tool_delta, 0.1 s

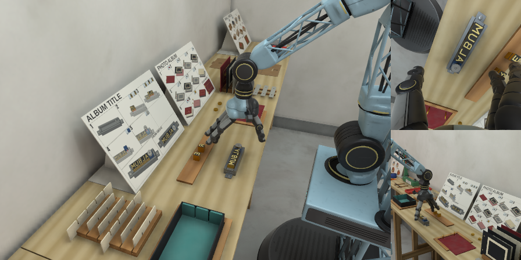R 164 600 877, 0 100 0, -100 0 -6, 152, tips 0 -88 178, 30 118 162, 0 90 178, -30 116 164. Base. Camera 681, 0 54 84, 100 0 0

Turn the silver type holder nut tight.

R500500501t500497498i500507495m500499500r500507494 B500500500
